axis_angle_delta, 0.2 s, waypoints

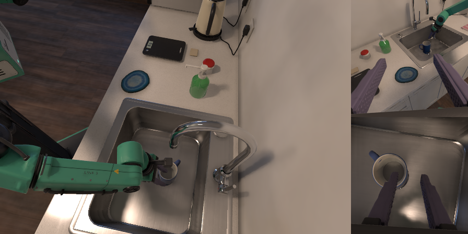R 354 -597 898, 32 -26 -91, -66 -75 -1, 37. L 364 96 1321, 24 -89 -38, -97 -25 -2, 80. Camera 264 -718 1581, 34 39 -85, 82 -56 7

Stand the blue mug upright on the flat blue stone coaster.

right position: 0.5 0.8 -1.1; rotation: 0.59 0.81 -0.01 3.7
left position: 0.0 0.0 0.0; rotation: 0.65 0.71 -0.29 0.1
